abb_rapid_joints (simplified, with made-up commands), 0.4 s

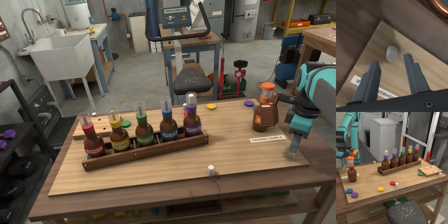R joints 10 -14 116 0 78 -70, 500 -77 71, 0 0 -100, -87 50 0, 35. Camera -32 201 553, 81 18 -56, 15 -98 -8
MoveAbsJ [10.0,-14.2,116.4,0.1,77.6,-70.0], v10, fine, tool0;
g_MoveTo 34.9;

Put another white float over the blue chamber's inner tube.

MoveAbsJ [10.0,-13.8,118.4,0.1,75.3,-70.1], v60, fine, tool0;
